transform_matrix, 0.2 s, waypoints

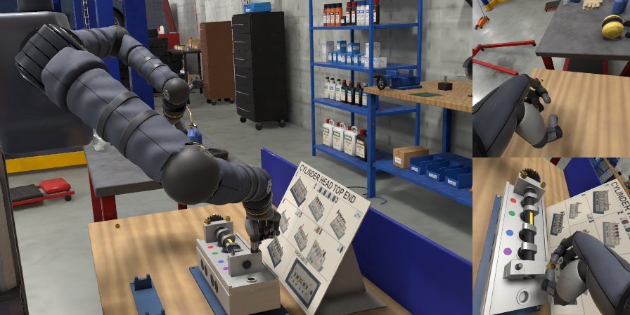R 471 -114 925, -1 -1 -100, 48 88 -1, 2, tips 18 34 106, 18 58 108, 7 44 66, -10 40 59, -21 39 54. L 412 364 1093, 36 14 -92, 54 -84 8, 12, tips 17 -28 106, 17 -66 108, 6 -44 74, -10 -40 66, -21 -39 59. Base. Camera 53 -1274 1452, 30 92 -23, 95 -32 -5
right matrix: -0.876 0.482 -0.011 0.471 0.482 0.876 -0.009 -0.114 0.005 -0.013 -1.000 0.925; gripper: 0.002; thumb: 0.018 0.034 0.106; index: 0.018 0.058 0.108; middle: 0.007 0.044 0.066; ring: -0.010 0.040 0.059; little: -0.021 0.039 0.054
left matrix: 0.757 0.543 0.363 0.412 0.531 -0.835 0.143 0.364 0.381 0.085 -0.921 1.093; gripper: 0.012; thumb: 0.017 -0.028 0.106; index: 0.017 -0.066 0.108; middle: 0.006 -0.044 0.074; ring: -0.010 -0.040 0.066; little: -0.021 -0.039 0.059
base: 0.000 0.000 0.000

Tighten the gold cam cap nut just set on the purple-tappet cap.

right matrix: -0.671 0.741 -0.004 0.470 0.741 0.671 -0.005 -0.114 -0.001 -0.006 -1.000 0.925; gripper: 0.000; thumb: 0.019 0.043 0.102; index: 0.020 0.049 0.103; middle: 0.007 0.044 0.064; ring: -0.010 0.041 0.058; little: -0.021 0.040 0.052
left matrix: 0.757 0.543 0.364 0.412 0.531 -0.835 0.143 0.364 0.382 0.085 -0.920 1.094; thumb: 0.017 -0.027 0.106; index: 0.017 -0.067 0.108
